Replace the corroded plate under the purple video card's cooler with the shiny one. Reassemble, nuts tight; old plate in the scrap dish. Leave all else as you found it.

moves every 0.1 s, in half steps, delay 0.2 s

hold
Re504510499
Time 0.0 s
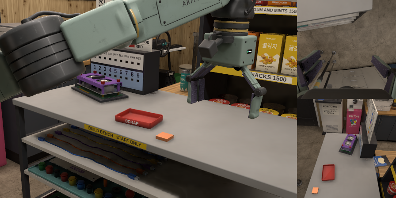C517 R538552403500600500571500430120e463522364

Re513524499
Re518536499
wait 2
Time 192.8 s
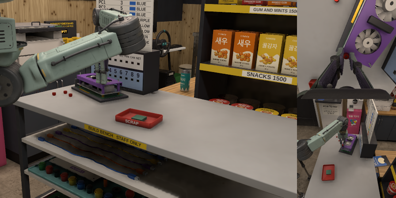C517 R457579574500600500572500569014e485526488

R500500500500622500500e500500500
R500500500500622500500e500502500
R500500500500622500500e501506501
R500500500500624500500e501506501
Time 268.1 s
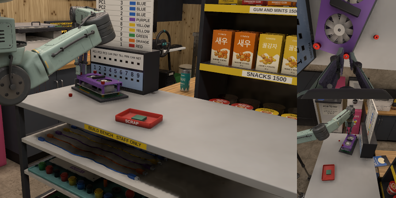C517 R426580612500600500432500427015e459525528

hold
R499498499500492500500
R500500500500450500500e501504501
R503502500500404500500
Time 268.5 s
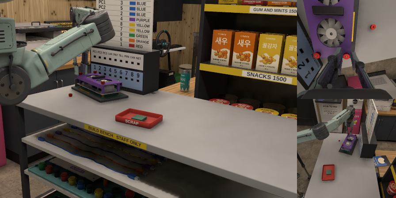C517 R426580612500600500425500434023e459524528

R500500500500382500500e506518503
R501500499500380500500
R500500500501380499500e504516504
R500502500500378500500
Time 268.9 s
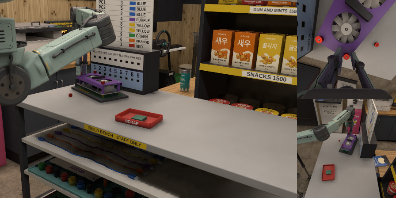C517 R426579612500600500504500400023e460528529

R501500501500380500500e503518506
R501500501500378500500
R500500500501376499500e503512503
R500500500501378499500
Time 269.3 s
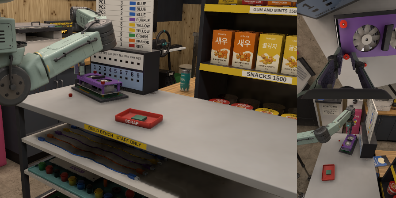C517 R426580612500600500580500441023e461532530

R500500500500378500500e501512504
R500502500500380500500
R501500501500378500500e500510503
R499500501500376500500
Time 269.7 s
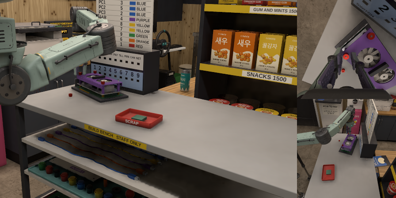C517 R427580612500600500599500515023e462535531

R499500501501380499500e500510503
R500502500501376499500
R500500500500378500500e500508503
R499500501500380500500
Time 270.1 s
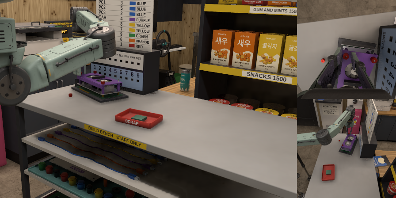C517 R427580613500600500549500587023e462538531

R499500501501378499500e498506504
R499500499501378499500
R499500499500378500500e498506504
R500500500500378500500
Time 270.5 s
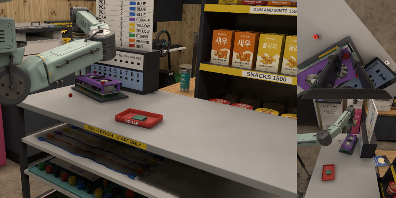C517 R426580612500600500453500588023e462540532

R500500500500378500500e498508504
R500500500500384500486
R500500500500424500500
hold
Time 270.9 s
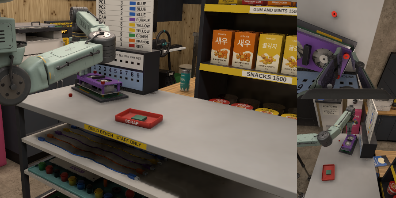C517 R426580613500600500403500524021e461541533

R500500500500496500500
hold
hold
hold
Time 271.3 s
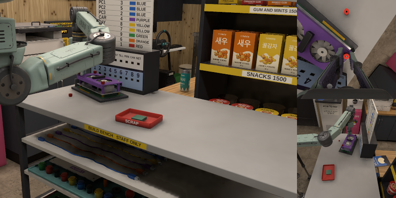C517 R426580613500600500402500519014e461542533

hold
R500500500500550500500e502490496
R500500500500600500500
R500500500500618500500e500490497
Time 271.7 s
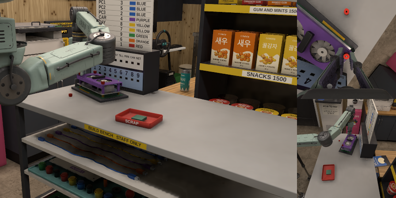C517 R426580613500600500406500533014e461541533

R500500500500622500500
R500500500500624500500e500490497
R500500500500622500500
R500500500500624500500e500488497
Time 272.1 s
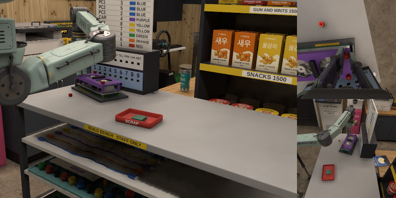C517 R426580612500600500465500594014e462540532

R501500501500622500500
R501500501500622500500e499488499
R501500501500624500500
R501500501500620500500e499486496
